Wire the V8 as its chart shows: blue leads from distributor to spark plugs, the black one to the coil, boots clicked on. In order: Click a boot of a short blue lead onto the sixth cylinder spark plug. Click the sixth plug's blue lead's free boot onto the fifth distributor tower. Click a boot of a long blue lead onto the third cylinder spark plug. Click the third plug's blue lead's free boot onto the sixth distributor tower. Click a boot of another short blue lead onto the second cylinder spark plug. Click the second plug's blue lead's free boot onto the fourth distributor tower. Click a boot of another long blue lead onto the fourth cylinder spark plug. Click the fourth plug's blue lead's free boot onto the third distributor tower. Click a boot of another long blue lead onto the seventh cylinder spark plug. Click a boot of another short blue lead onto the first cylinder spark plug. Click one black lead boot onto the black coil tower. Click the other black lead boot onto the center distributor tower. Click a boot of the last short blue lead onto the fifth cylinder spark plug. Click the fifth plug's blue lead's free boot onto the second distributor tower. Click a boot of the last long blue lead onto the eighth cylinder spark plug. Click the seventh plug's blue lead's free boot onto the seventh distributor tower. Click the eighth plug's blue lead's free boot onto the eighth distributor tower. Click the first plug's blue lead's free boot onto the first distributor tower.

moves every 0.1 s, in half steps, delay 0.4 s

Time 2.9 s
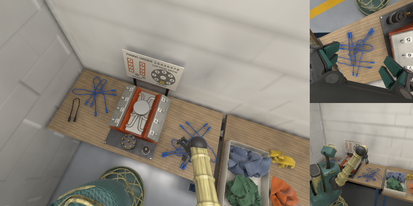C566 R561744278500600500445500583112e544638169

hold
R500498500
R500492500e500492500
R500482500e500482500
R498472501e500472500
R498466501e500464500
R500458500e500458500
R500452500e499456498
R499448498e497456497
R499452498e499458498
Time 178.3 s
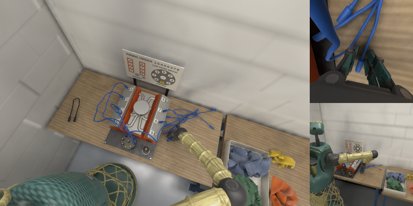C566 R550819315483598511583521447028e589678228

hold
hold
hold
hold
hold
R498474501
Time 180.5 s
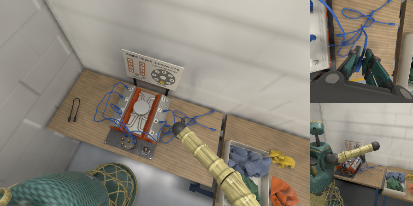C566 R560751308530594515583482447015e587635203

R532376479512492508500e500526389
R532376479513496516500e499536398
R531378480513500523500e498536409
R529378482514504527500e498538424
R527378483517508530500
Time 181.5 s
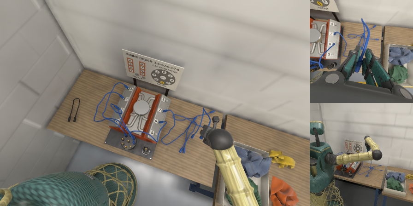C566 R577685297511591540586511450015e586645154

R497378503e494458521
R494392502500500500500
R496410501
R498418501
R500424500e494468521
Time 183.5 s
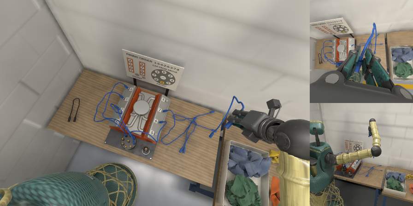C566 R581628295500587549578530446015e583632159

hold
hold
hold
hold
hold
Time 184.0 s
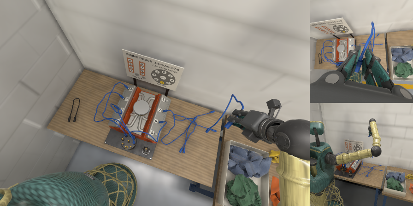C566 R581628295500587549578530446015e583632159

hold
hold
hold
hold
hold
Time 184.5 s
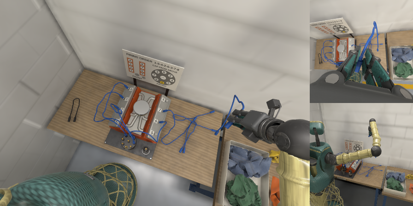C566 R581628295500587549578530446015e583632159

hold
hold
hold
hold
hold
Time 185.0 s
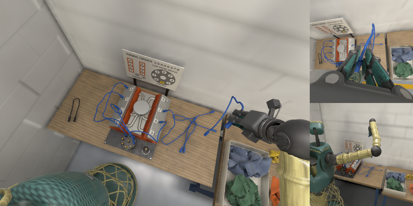C566 R581628295500587549578530446015e583632159

hold
hold
hold
hold
hold
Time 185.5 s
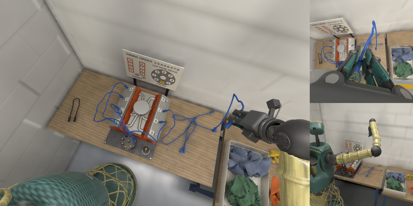C566 R581628295500587549578530446015e583632159

hold
hold
hold
hold
hold
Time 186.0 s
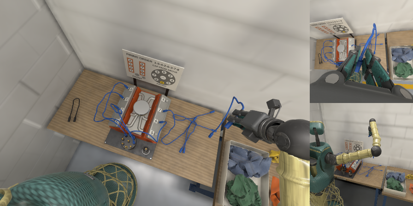C566 R581628295500587549578530446015e583632159

hold
hold
hold
hold
hold
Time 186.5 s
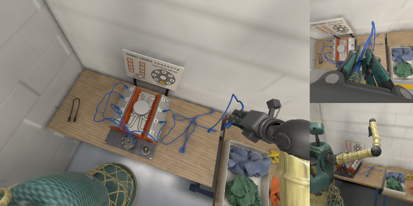C566 R581628295500587549578530446015e583632159

hold
hold
hold
hold
hold
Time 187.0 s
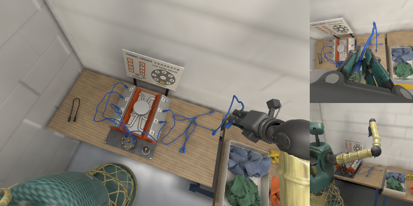C566 R581628295500587549578530446015e583632159

hold
hold
hold
hold
hold
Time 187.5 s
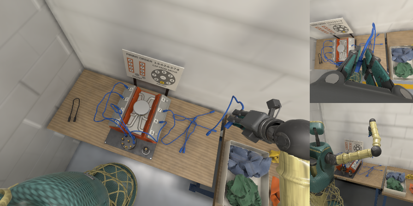C566 R581628295500587549578530446015e583632159

hold
hold
hold
hold
hold
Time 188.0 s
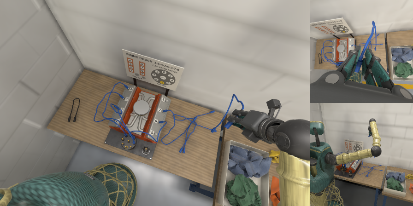C566 R581628295500587549578530446015e583632159

hold
hold
hold
hold
hold
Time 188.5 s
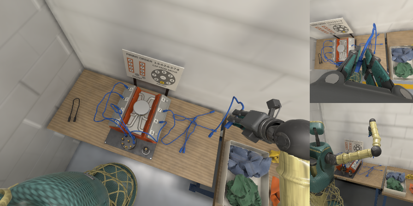C566 R581628295500587549578530446015e583632159

hold
hold
hold
hold
hold
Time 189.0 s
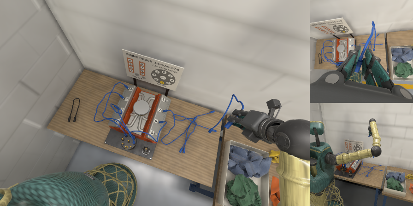C566 R581628295500587549578530446015e583632159

hold
hold
hold
hold
hold
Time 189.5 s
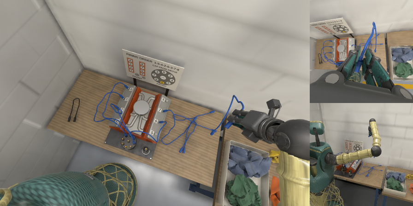C566 R581628295500587549578530446015e583632159

hold
hold
hold
hold
hold
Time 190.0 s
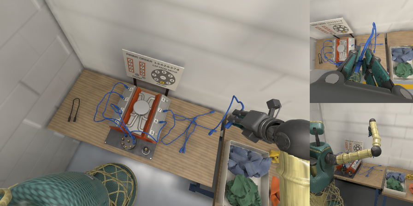C566 R581628295500587549578530446015e583632159

hold
R479488515508502509500
R455476531515506519500
R442468539517506525500
R436462542520506531500
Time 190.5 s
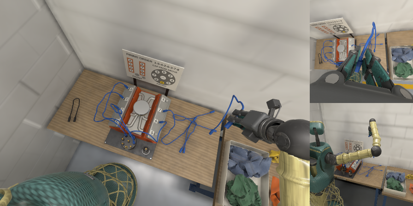C566 R581628295500587549578530446015e583632159

R428452545521508539500
R421444546522510544500
R418436545521510548500
R417430544522510552500e503498516
R420426541518510555500e503500516
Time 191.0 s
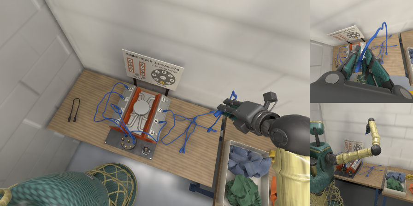C566 R566619305483577562564557448015e583630162

R426426536515510557500
R433422531514510558500
R437420527514510558500
R440418525509508559500
R446420523508508561500
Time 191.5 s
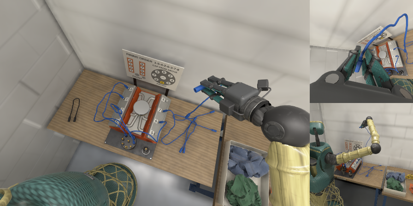C566 R547603316462554575529584454015e583628166

R455420521506508562500
R463420517505506560500
R470422517503506562500
R475426517501506561500
R480428516501504561500
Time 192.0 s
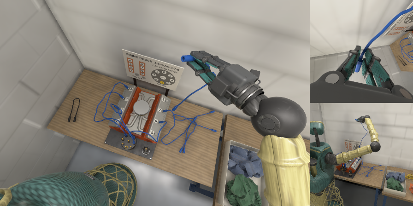C566 R532582323448522583476589461015e582624170

R484430515501504561500
R491436515498504561500
R499440514496504562500
R504444515496504562500
R509450514497504559500
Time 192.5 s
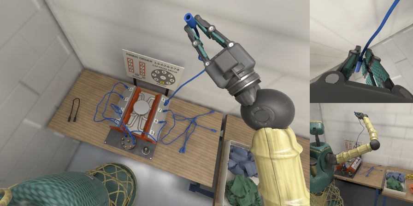C566 R526560328450489586427558464015e580620174

R513458516495504561500
R517462515495504561500
R521468516495504561500
R521474516495502561500
R524482517495504561500
